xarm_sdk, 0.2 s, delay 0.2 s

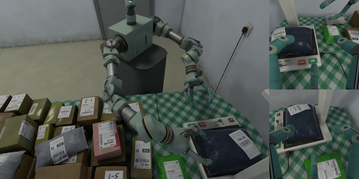R 740 -409 217, 68 48 -56, 27 -87 -41, 97, tips 0 -56 146, 49 28 146, -49 28 147. L 629 -202 214, 61 -67 -42, -50 -74 46, 96, tips 0 56 147, 49 -29 147, -48 -28 146. Camera 725 -704 798, -49 47 -73, 74 67 -7
right.set_servo_cartesian([740.2, -408.6, 217.2, -143.8, -45.7, -10.4])
right.set_gripper_position(579)
right.move_thumb(0.0, -56.1, 146.3)
right.move_index(49.1, 28.5, 146.4)
right.move_middle(-48.8, 28.2, 146.6)
left.set_servo_cartesian([629.2, -202.3, 213.6, 132.7, -51.7, 6.2])
left.set_gripper_position(577)
left.move_thumb(0.0, 56.3, 146.6)
left.move_index(48.8, -28.6, 146.6)
left.move_middle(-48.4, -27.8, 146.5)

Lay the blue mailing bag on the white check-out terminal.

finish()
